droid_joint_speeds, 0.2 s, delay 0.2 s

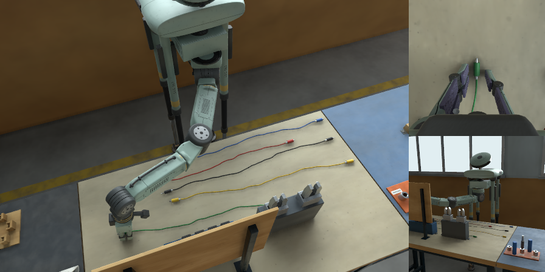R joints 22 87 71 47 -81 -93 32, 705 -526 22, -4 -19 -98, -98 18 0, 35. Torso joints 604. Base. Camera 1176 -351 1099, -57 19 -80, 37 93 -4

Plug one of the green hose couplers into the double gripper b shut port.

[0.00, 0.00, 0.00, 0.01, 0.00, 0.00, 0.00, 1.00, 0.000, 0.000, 0.000, 0.00]
